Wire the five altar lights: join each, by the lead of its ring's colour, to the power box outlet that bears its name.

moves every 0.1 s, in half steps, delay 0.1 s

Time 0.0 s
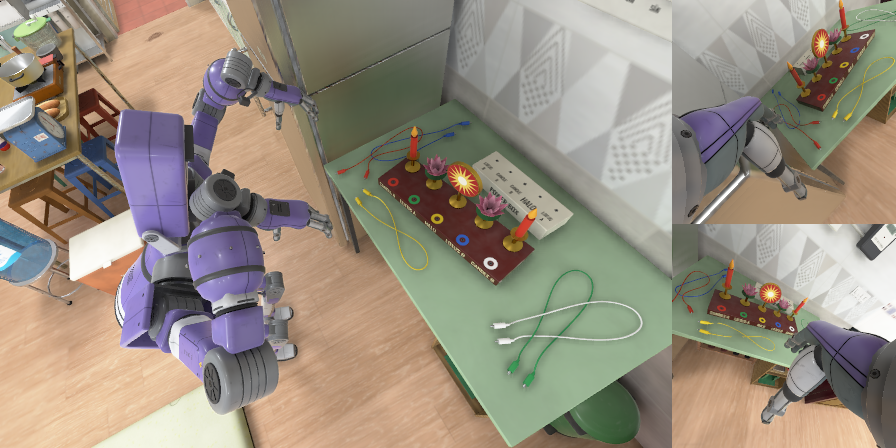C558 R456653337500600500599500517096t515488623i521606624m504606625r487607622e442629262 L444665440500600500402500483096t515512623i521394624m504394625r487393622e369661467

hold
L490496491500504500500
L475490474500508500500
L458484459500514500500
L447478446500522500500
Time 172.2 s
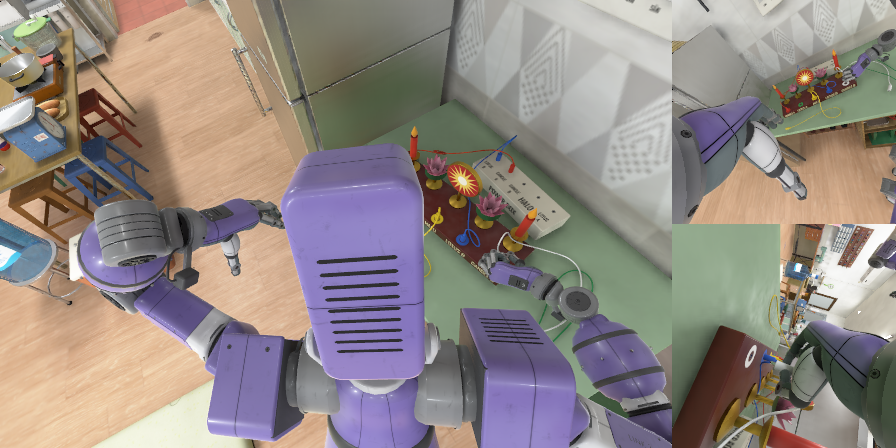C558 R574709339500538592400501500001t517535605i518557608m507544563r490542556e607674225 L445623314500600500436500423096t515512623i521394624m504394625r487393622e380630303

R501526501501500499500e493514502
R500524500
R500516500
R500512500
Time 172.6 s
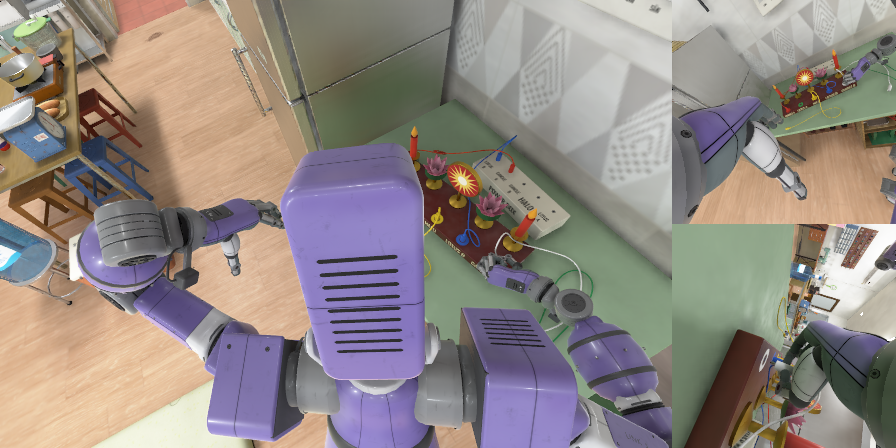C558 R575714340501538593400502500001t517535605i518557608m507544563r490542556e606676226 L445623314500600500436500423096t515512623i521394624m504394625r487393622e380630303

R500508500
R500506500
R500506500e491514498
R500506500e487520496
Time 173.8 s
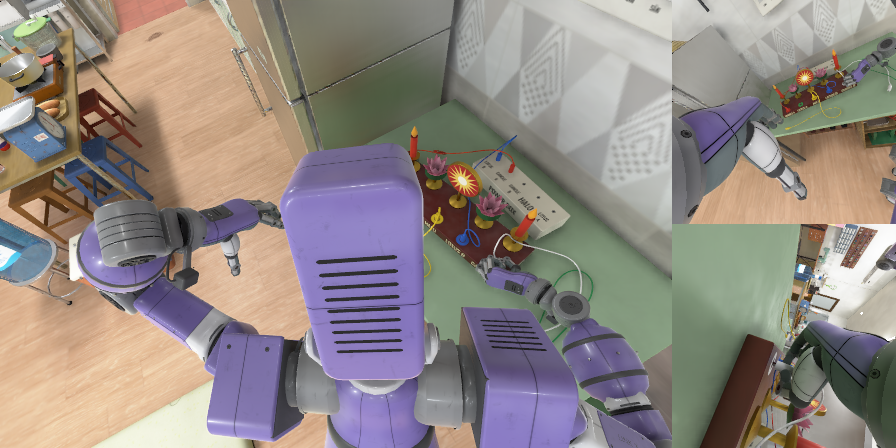C558 R575717339500538592400502500001t516535605i518557608m507544563r490542556e603681225 L445623314500600500436500423096t515512623i521394624m504394625r487393622e380630303

R501510499
R500510500
R501512501
R503512500
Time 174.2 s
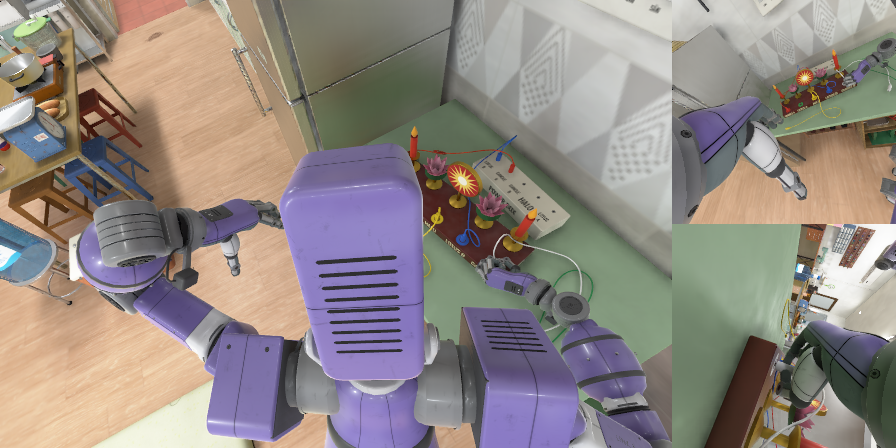C558 R575718339500538593400500500001t516535605i518557608m507544563r490542556e602682225 L445623314500600500436500423096t515512623i521394624m504394625r487393622e380630303

R503512500500500503500
R503512500
R503512500
R503514500
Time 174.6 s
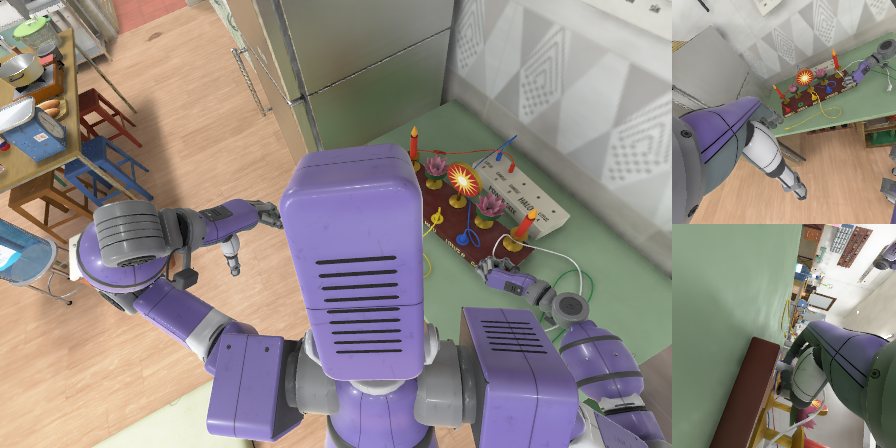C558 R575719339499538593400499500001t515535605i518557608m507544563r490542556e601683225 L445623314500600500436500423096t515512623i521394624m504394625r487393622e380630303

hold
hold
R503508500
R503504500
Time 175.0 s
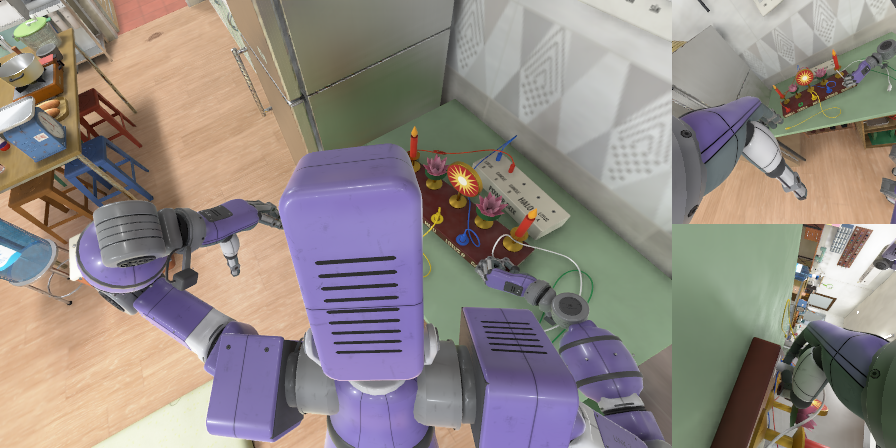C558 R575719339499538593400499500000t514535605i518557608m507544563r490542556e601683225 L445623314500600500436501423096t515512623i521394624m504394625r487393622e380630303

R503502500500500497500
R503500500
R503498500
R503498500
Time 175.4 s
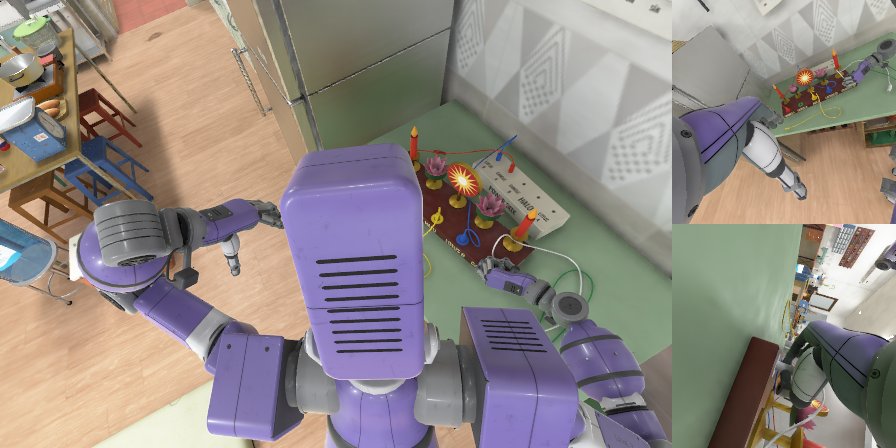C558 R575719339500538592400500500001t516535605i518557608m507544563r490542556e602683225 L445623314500600500436500423096t515512623i521394624m504394625r487393622e380630303

R503498500
hold
hold
Rt502507497i502491496
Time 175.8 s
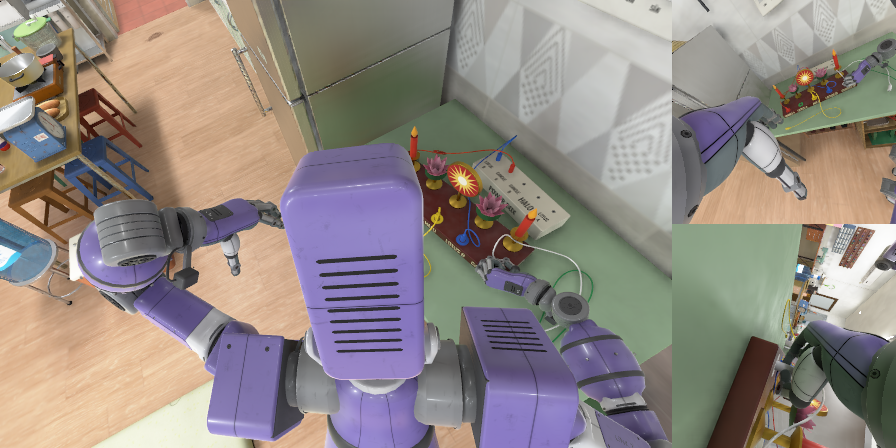C558 R575719339500538592400500500001t516535605i518557608m507544563r490542556e602682225 L445623314500600500436500423096t515512623i521394624m504394625r487393622e380630303

Rt499500500i500499500
Rt500499500i500501500
Rt500498500i499501499
Rt501497501i500501499
Rt500496501i500501499
